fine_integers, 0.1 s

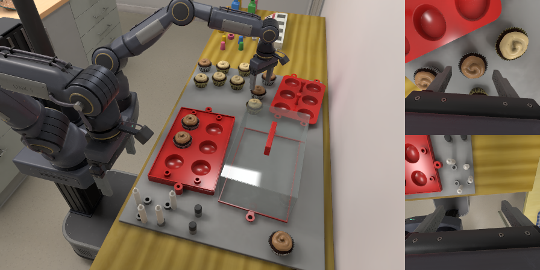R 379 -327 264, 0 0 -100, 0 -100 0, 110. L 640 335 86, 1 0 -100, -62 -79 0, 79. Base. Camera 665 -670 800, -18 67 -72, 97 26 0
37853,-32685,26379,31416,3,-30,11000,63968,33496,8614,29689,-10253,90,7855,0,0,0

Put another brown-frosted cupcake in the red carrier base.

37883,-32674,26370,31415,3,-18,11000,63919,33347,6328,29694,-10246,66,7855,-9,-4,-2
